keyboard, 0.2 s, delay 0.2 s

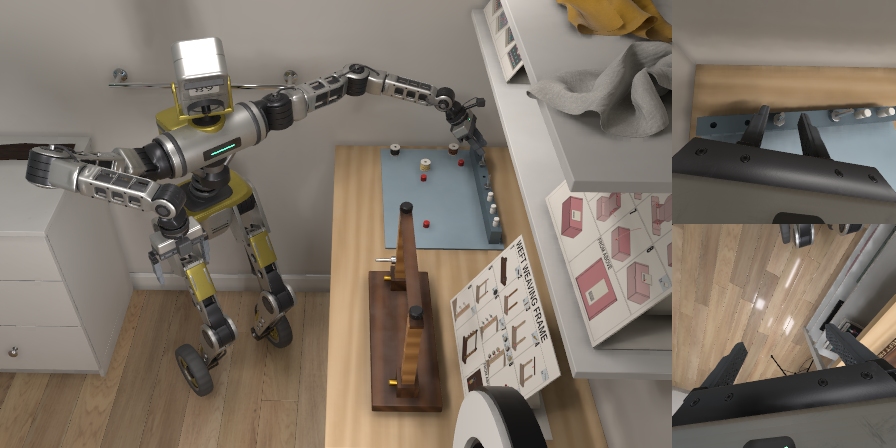R -365 1165 1098, 0 100 0, 79 0 61, 110. L 474 1300 1761, 64 74 -19, -28 0 -96, 41. Base. Camera 1437, 0 68 73, 100 0 0

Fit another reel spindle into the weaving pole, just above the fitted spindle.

L> d3 f18 s1
